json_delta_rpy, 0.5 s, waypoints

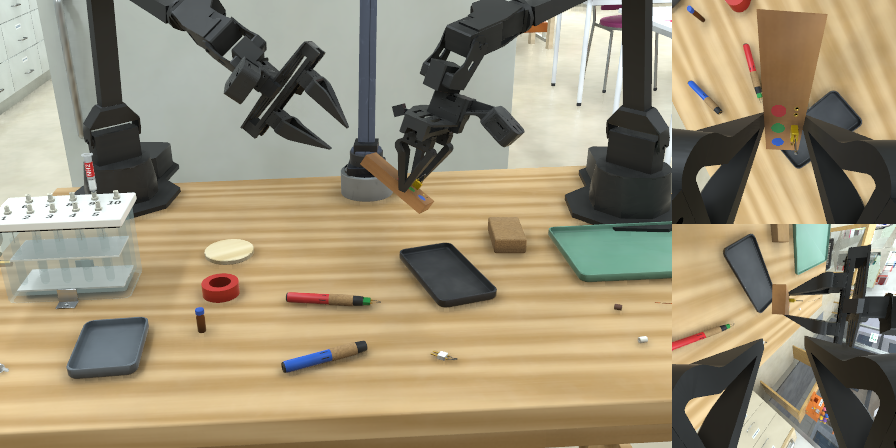R 356 -13 230, 20 76 -61, -4 63 77, 37. L 360 96 161, 7 -32 -94, -92 35 -18, 33. Camera 1312 124 530, -90 -13 -41, -13 99 -3

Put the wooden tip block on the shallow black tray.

{"right": {"position": {"x": -8.2, "y": -27.1, "z": 21.7}, "rotation": {"roll": 0.1, "pitch": 0.0, "yaw": -0.1}}, "left": {"position": {"x": -15.2, "y": 57.3, "z": -57.8}, "rotation": {"roll": 24.2, "pitch": -3.5, "yaw": -33.3}, "grip": 0.35}}
